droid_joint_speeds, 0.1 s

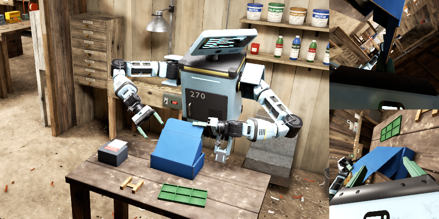R joints 115 59 -114 111 -44 19 -3, 505 -146 185, 34 81 -49, 43 -59 -68, 102. L joints 69 53 -65 115 -37 30 54, 425 54 226, 7 -99 -8, 64 -2 77, 3. Torso joints 480. Base. Camera 1999 573 1032, -84 -37 -40, -42 91 4

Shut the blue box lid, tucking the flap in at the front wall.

[0.09, -0.91, -0.15, -0.72, -0.02, 0.21, 0.26, 0.07, -0.60, -0.06, 0.42, 0.07, -0.23, -0.03, -1.25, 1.00, 0.000, 0.000, 0.000, 0.00]
